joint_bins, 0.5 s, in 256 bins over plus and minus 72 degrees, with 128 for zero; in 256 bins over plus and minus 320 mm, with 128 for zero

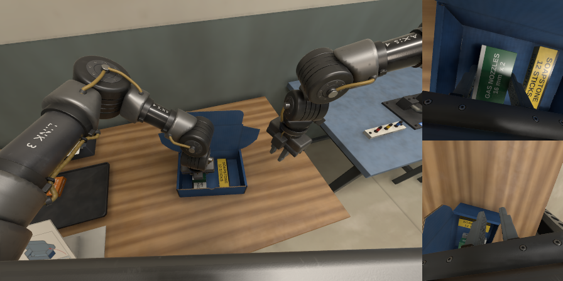R joints 110 31 -123 126 -62 2 59, 430 -224 202, 0 0 -100, -85 -53 0, 24. L joints 86 -2 -122 103 -64 -25 16, 449 36 53, 25 1 -97, 3 -100 0, 51. Torso joints 788. Base. Head -2 53. Camera 125 -1 695, 59 -2 -80, -3 -100 0

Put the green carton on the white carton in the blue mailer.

128 128 128 127 128 128 128 57 125 128 127 124 130 126 124 97 128 128 128 128 128 128
